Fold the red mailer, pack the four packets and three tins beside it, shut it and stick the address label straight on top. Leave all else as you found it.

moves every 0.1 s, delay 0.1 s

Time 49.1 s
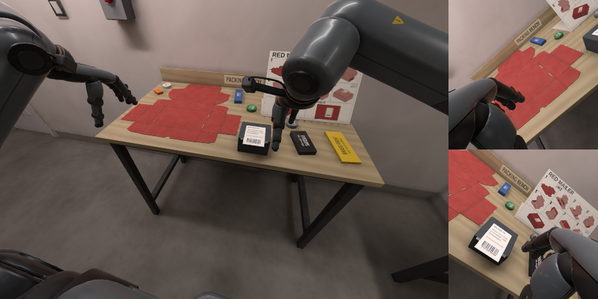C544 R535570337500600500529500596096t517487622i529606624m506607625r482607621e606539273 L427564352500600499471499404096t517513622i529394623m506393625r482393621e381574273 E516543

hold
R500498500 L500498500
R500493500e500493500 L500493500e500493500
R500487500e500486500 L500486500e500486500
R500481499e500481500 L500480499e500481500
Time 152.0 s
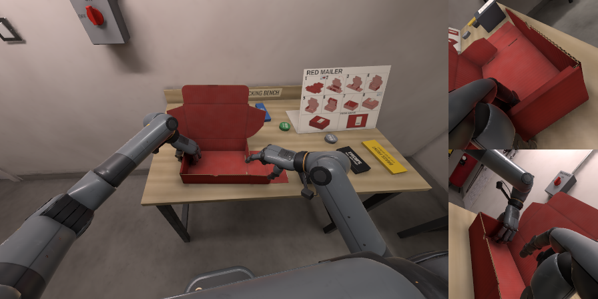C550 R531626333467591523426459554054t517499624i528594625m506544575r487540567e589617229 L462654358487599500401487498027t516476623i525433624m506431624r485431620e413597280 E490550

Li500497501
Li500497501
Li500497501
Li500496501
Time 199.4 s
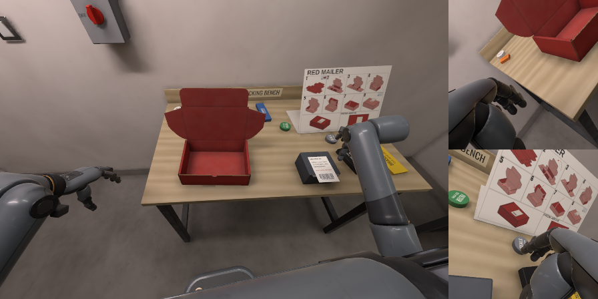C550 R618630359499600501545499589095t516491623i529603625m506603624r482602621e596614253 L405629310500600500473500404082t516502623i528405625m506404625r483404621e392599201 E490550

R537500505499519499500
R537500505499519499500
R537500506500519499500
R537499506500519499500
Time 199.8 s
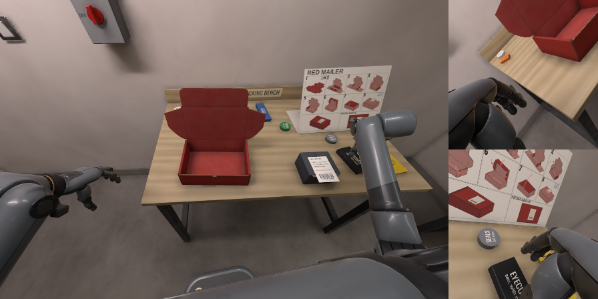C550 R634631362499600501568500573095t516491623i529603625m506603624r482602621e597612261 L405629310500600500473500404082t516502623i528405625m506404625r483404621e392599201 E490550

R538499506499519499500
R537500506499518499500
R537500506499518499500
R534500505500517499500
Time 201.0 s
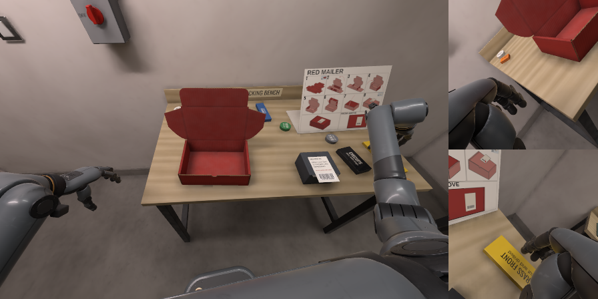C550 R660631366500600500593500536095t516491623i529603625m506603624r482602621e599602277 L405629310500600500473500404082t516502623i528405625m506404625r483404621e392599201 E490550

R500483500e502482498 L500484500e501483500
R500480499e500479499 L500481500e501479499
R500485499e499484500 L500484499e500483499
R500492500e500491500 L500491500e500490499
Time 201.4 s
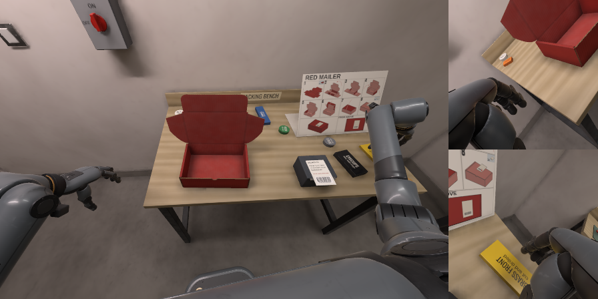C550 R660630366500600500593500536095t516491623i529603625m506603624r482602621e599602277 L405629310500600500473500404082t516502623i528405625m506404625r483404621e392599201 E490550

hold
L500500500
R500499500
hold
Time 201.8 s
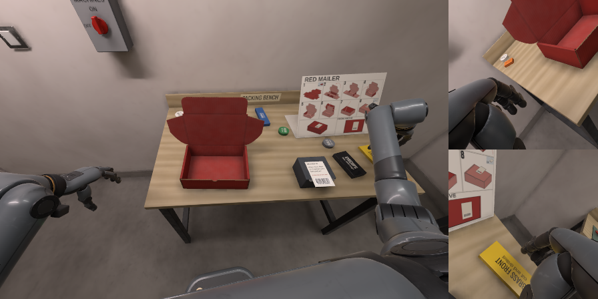C550 R660631366500600500593500536095t516491623i529603625m506603624r482602621e599602277 L405629310500600500473500404082t516502623i528405625m506404625r483404621e392599201 E490550

hold
B506500496
B519500485
B534499472
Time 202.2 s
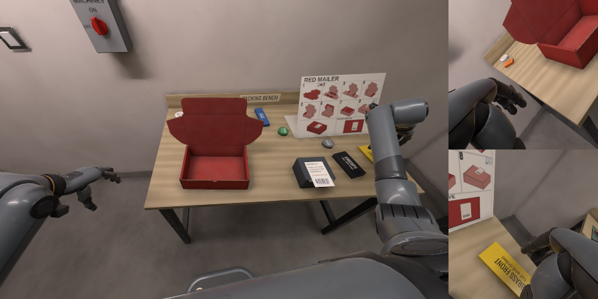C550 R660630366500600500593500536095t516491623i529603625m506603624r482602621e599602278 L405629311500600500473500404082t516502623i528405625m506404625r483404621e392599201 E490550

R500504504 L500502506 B546498461
R501504504 L501502506 B553498457
B552498460
B545498465
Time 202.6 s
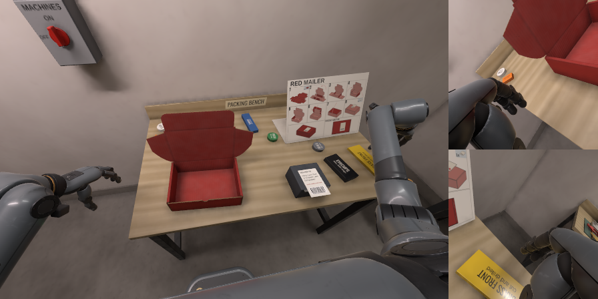C550 R661631365500600500593500536095t516491623i529603625m506603624r482602621e599602274 L406629310500600500473500404082t516502623i528405625m506404625r483404621e393599196 E490550

B533499474
B517500489
R499498497 L499498495
R499497497 L499498495
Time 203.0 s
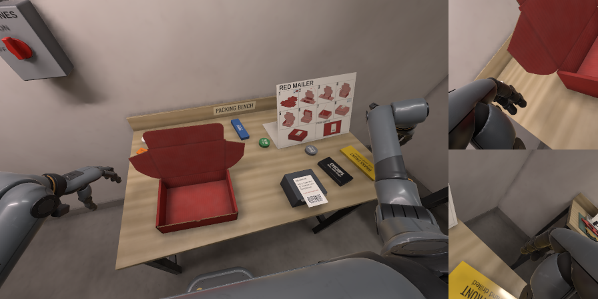C551 R660631365500600499593501536095t516491623i529603625m506603624r482602621e599602275 L405629310500600499473499404082t516502623i528405625m506404625r483404621e391599200 E490550

hold
hold
hold
hold
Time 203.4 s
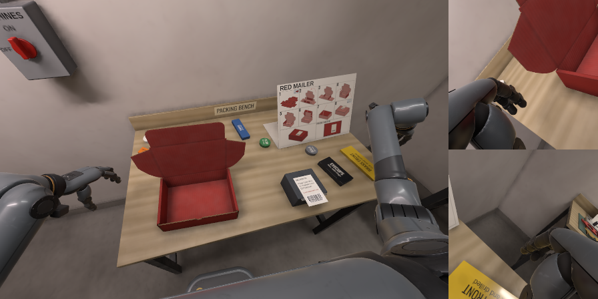C550 R660630366500600500593500536095t516491623i529603625m506603624r482602621e599602277 L405629310500600500473500404082t516502623i528405625m506404625r483404621e392599201 E490550

hold
hold
hold
hold
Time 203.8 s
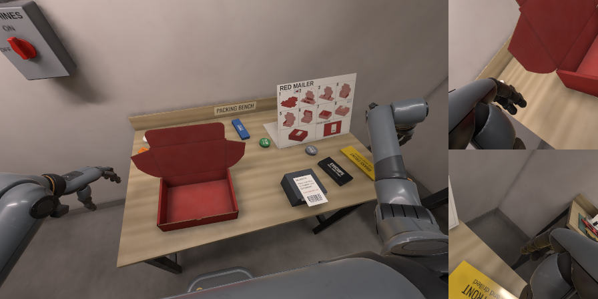C550 R660630366500600500593500536095t516491623i529603625m506603624r482602621e599602277 L405629310500600500473500404082t516502623i528405625m506404625r483404621e392599201 E490550

E511500
E534500
E556500
E562500
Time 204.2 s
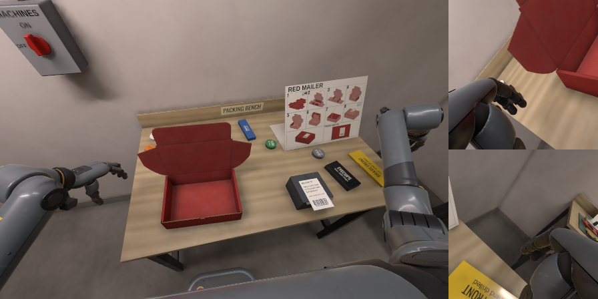C550 R666631358500600500595500532095t516491623i529603625m506603624r482602621e601602272 L409629314500600500469500405082t516502623i528405625m506404625r483404621e390599206 E493550

E546500
hold
hold
hold
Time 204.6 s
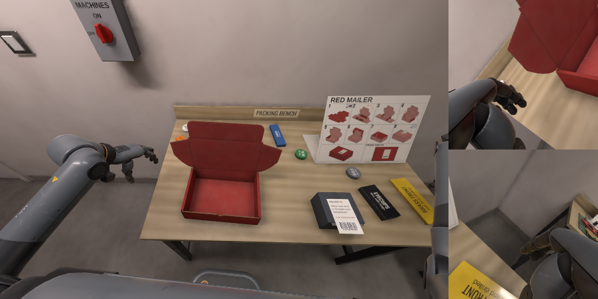C550 R690631319500600500599500511095t516491623i529603625m506603624r482602621e608602249 L430629332500600500449500414082t516502623i528405625m506404625r483404621e388599230 E505550

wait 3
E498500
E483500
E455500
E424500
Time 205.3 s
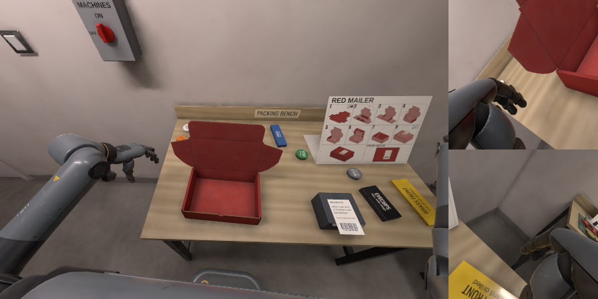C550 R689631321500600500599500512095t516491623i529603625m506603624r482602621e608602250 L429629331500600500449500414082t516502623i528405625m506404625r483404621e388599229 E505550

E404500
E405500
E427500
hold
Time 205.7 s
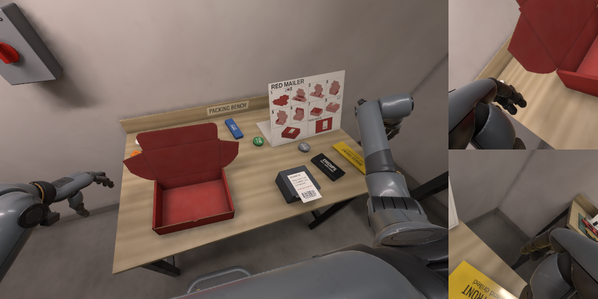C550 R646631381500600500589500545095t516491623i529603625m506603624r482602621e594602287 L398629300500600500482500402082t516502623i528405625m506404625r483404621e395599190 E484550

hold
hold
hold
hold
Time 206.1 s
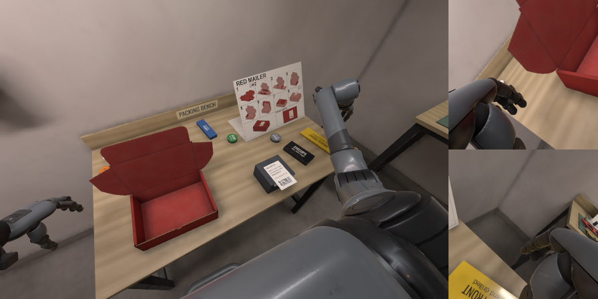C550 R623631400500600500582500558095t516491623i529603625m506603624r482602621e585602300 L389629285500600500497500400082t516502623i528405625m506404625r483404621e402599176 E476550

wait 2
R498515502
R496530504
R497537504
R499533502
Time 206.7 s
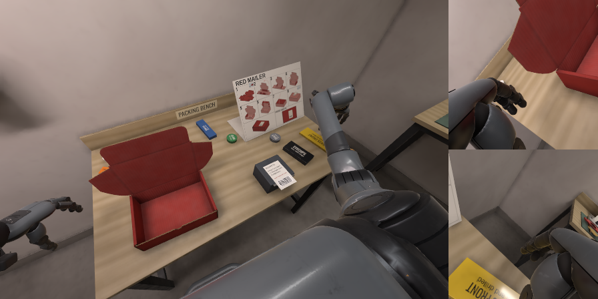C550 R622637401500600499582501558095t516491623i529603625m506603624r482603621e584603300 L389629285500600500497500400082t516502623i528405625m506404625r483404621e402599176 E476550

R499521500
hold
hold
hold
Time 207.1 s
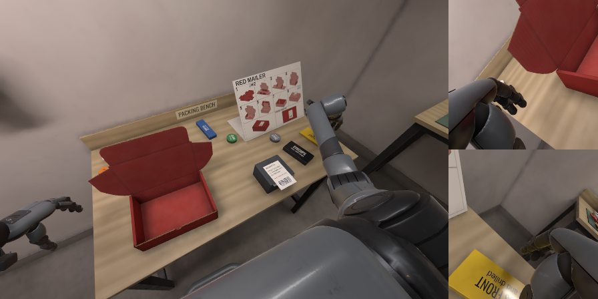C550 R622646402500600499582501558095t516491623i529603625m506603624r482603621e582605299 L389629285500600500497500400082t516502623i528405625m506404625r483404621e402599175 E476550

hold
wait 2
R500499501
hold
hold
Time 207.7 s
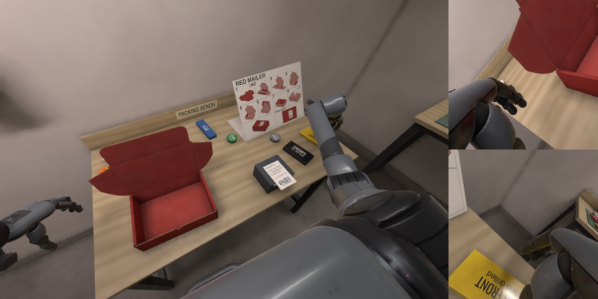C550 R622646402500600500582500558095t516491623i529603625m506603624r482603621e582605300 L389629285500600500497500400082t516502623i528405625m506404625r483404621e402599176 E476550

hold
R503516499
R506532498
R505534498
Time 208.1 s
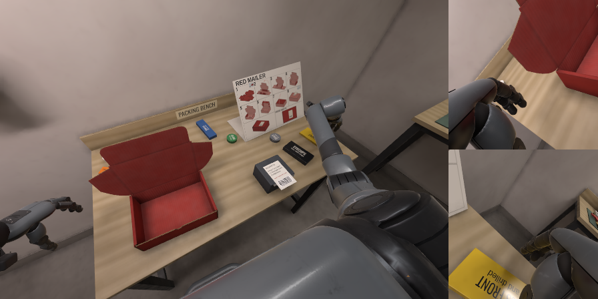C550 R623651402500600499582501558095t516491623i529603625m506603624r482603621e582605300 L389629285500600500497500400082t516502623i528405625m506404625r483404621e402599176 E476550

R502526499
R500521499
R500517499
R500509500
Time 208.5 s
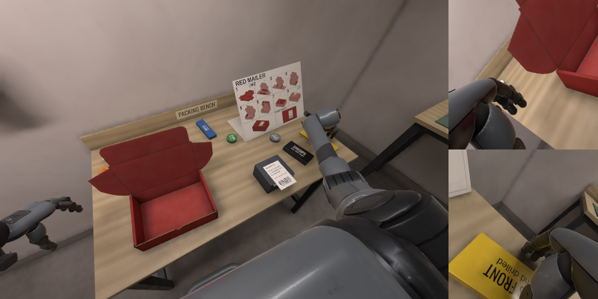C550 R623661401500600499582501558095t516491623i529603625m506603624r482603621e580605300 L389629285500600500497500400082t516502623i528405625m506404625r483404621e402599175 E476550

R500505499500499500500
hold
hold
R500502500t500504500i500497500m500496500r500497500
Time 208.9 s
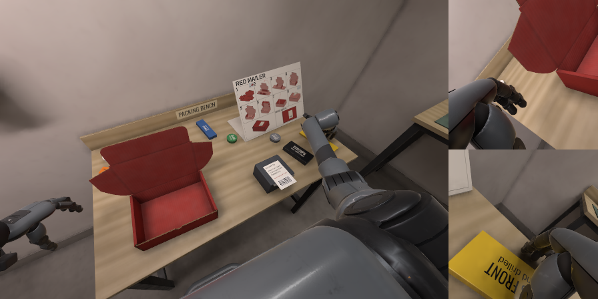C550 R624662402501600500581499559094t516491623i529603625m506602624r482603621e580606300 L389629285500600500497500400082t516502623i528405625m506404625r483404621e402599176 E476550

R500501500t500507500i499494500m500494500r500495500
Rm500494501r500495500
Rt500505500i500495500m500493501r500495500
Rt500506500i500495500m500494501r500495500
